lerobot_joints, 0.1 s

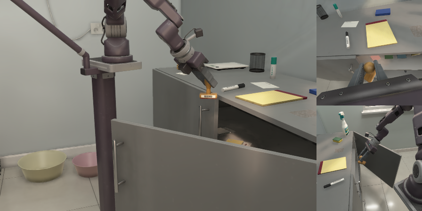R joints 32 53 48 110 20 24 -103, 497 141 934, 7 71 -70, 99 -10 0, 30. Camera 1317 -717 1168, -77 59 -26, 61 79 -1
{"j1.pos": 32.4, "j2.pos": 53.2, "j3.pos": 48.3, "j4.pos": 110.3, "j5.pos": 20.5, "j6.pos": 24.2, "j7.pos": -102.8, "grip.pos": 27}

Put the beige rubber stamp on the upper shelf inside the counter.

{"j1.pos": 32.8, "j2.pos": 61.9, "j3.pos": 46.0, "j4.pos": 108.5, "j5.pos": 17.8, "j6.pos": 19.3, "j7.pos": -106.1, "grip.pos": 0}
